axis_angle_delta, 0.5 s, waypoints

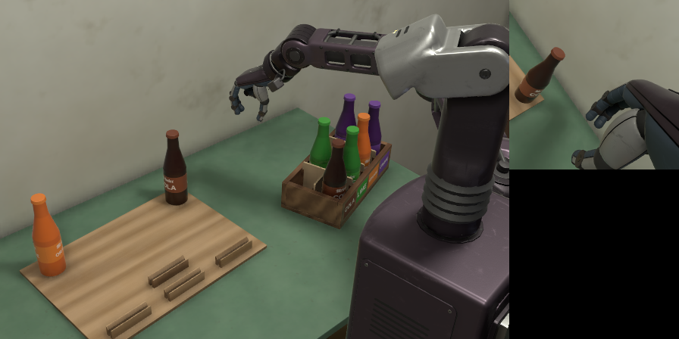R 632 -333 218, 7 -3 -100, 98 18 6, 35, tips 13 15 105, 19 64 106, 5 63 105, -8 34 55, -18 33 50. Base. Camera -159 553 915, 54 -62 -58, -75 -67 1

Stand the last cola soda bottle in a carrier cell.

position: 9.7 11.9 -1.1; rotation: 0.01 0.00 -1.00 14.4; gripper: 3.5; thumb: 0.0 0.0 0.0; index: 0.0 0.1 0.0; middle: 0.0 0.0 0.0; ring: 0.0 0.0 -0.1; little: 0.0 0.0 -0.1
base: 0.0 0.0 0.0
